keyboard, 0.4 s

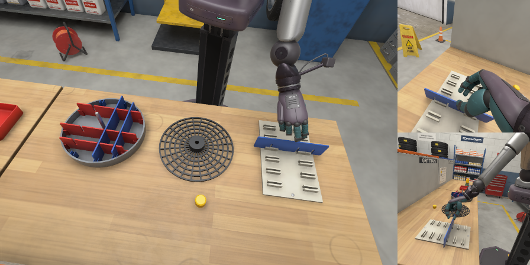R 334 514 378, 39 92 -10, -12 -6 -99, 16, tips 15 31 124, 24 62 126, 6 62 126, -10 41 66, -21 39 59. Base. Camera 630, 4 82 58, 100 -5 0

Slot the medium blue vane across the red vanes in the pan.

> d3 f10 x1
